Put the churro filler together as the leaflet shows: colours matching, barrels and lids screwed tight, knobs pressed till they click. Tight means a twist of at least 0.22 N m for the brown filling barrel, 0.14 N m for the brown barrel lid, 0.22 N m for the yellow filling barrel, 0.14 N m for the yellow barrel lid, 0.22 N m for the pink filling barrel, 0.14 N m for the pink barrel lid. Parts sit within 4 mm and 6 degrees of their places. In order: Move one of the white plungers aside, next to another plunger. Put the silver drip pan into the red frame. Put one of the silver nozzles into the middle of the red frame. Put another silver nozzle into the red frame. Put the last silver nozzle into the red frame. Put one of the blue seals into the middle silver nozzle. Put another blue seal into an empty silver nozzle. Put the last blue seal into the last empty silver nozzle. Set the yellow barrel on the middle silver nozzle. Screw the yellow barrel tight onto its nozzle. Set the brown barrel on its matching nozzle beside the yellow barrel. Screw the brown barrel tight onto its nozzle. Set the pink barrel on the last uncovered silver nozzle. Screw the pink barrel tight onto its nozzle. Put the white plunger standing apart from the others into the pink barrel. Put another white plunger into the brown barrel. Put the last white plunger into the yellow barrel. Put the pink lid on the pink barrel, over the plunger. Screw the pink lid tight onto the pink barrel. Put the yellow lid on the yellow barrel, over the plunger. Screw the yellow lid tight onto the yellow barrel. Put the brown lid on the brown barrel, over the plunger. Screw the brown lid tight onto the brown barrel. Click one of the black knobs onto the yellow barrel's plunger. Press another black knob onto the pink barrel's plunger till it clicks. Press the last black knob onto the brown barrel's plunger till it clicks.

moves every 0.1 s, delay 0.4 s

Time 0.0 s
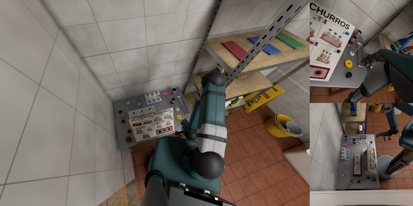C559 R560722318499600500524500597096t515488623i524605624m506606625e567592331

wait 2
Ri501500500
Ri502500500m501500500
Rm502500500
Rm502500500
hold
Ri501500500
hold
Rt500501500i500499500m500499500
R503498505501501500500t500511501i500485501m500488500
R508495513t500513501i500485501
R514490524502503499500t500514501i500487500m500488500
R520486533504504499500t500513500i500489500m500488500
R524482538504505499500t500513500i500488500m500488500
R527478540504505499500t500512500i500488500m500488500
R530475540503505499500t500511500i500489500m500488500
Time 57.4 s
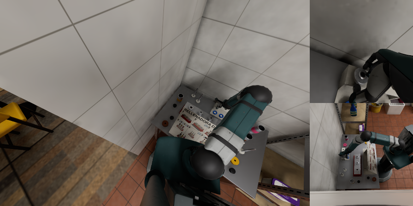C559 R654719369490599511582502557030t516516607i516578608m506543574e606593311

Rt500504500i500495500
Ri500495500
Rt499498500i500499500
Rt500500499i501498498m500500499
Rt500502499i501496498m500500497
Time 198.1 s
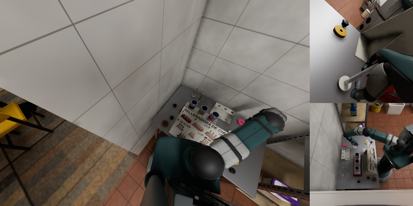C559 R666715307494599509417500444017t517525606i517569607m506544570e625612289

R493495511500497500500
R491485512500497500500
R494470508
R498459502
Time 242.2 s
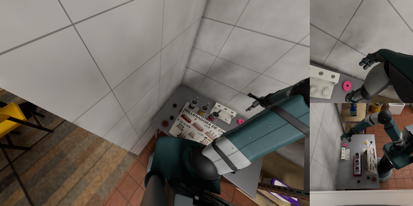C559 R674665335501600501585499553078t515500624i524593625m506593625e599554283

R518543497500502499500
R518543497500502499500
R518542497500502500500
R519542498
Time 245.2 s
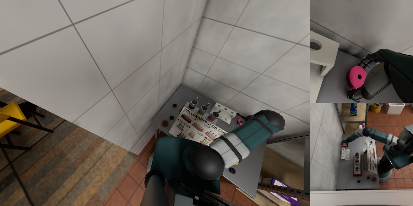C559 R700730332500600500589500545065t515507624i524586625m506587625e624610290

Rt500504500i499499500m500499500
Rt500511499i499496500m500497499
Rt501518498i500493499m500495498
R500495500i500492499m500493498
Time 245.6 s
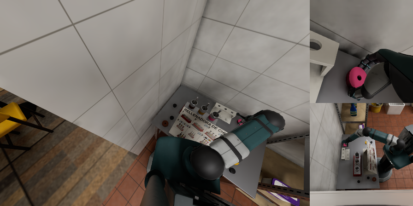C559 R700730332500600500589500545055t515510624i524580625m506581625e624610290

R500486500t501517498i499490499m500492499
R498474500
R493464500m500492499
R488456500500499500500
R483452500
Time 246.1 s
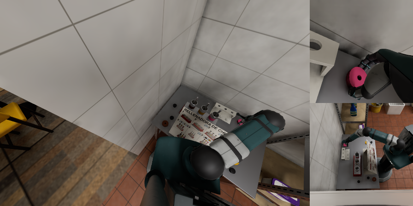C559 R700728332500600500589500545053t515513624i524579625m506581625e624608290

R479450500500498501500
R477450500
R477450499499498501500
R476450499499498501500
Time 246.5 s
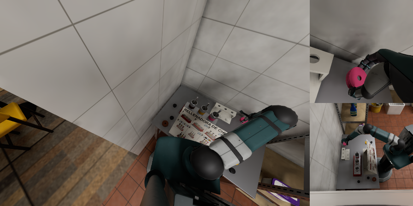C559 R697715332501600500589499546053t515512624i524579625m506580625e622596289

R474452500500498501500
R470454500500497501500
R466457500499497501500
R463459500500496501500
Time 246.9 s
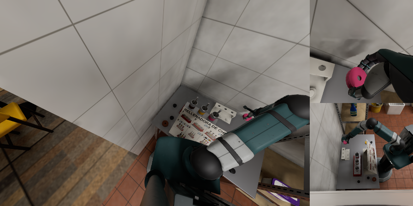C559 R689695332500600500588500548053t515512624i524579625m506580625e615575287

R460462500500496500500
R457465500500495500500
R455468500499495501500
R453470500499495501500
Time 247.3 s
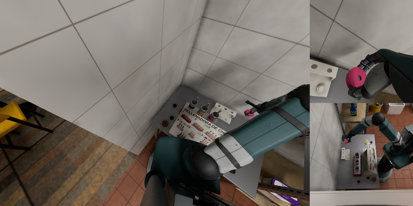C559 R675674331500600500586500551053t515512624i524579625m506580625e599554282

R453472500500494501500
R452473500500494501500
R451474501500493501500
R451477501500493501500
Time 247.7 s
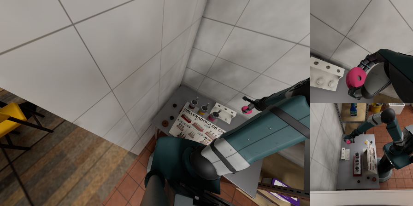C559 R660661331501600500583499556053t515512624i524579625m506580625e588544278

R452483501499492501500
R453489501499492501500
R458496501500493501500
R467503501500494501500
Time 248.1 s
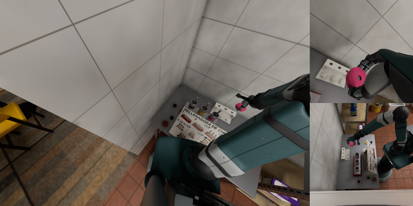C559 R638649331501600500577499564053t515512624i524579625m506580625e568533268

R479505502
hold
R497501502
hold
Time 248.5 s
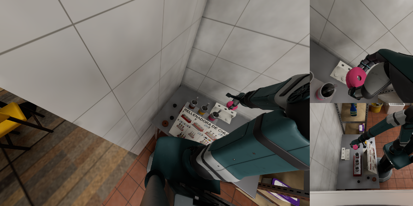C559 R622645330501600500570499571053t515512624i524579625m506580625e559531262

hold
hold
hold
R500508500
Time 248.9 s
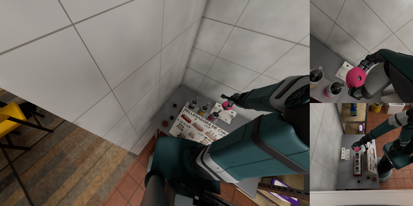C559 R617646331500600500568500573053t515512624i524579625m506580625e558531262

R500516500501501500500
R501524500
R501527500502502500500
R500527500502502500500
R500525500502502500500
